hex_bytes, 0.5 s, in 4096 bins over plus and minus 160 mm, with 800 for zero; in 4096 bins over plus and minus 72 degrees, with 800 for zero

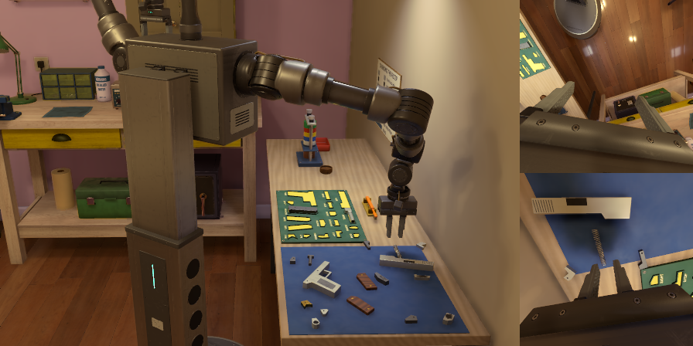R 422 808 1559, 0 100 0, -100 0 1, 25. L -387 285 2120, 0 100 0, -84 0 55, 110. Base. Camera 863, 0 36 93, 100 0 0

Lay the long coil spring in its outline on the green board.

8B17B89047FE7FF80EC59800800800800800800000800800800
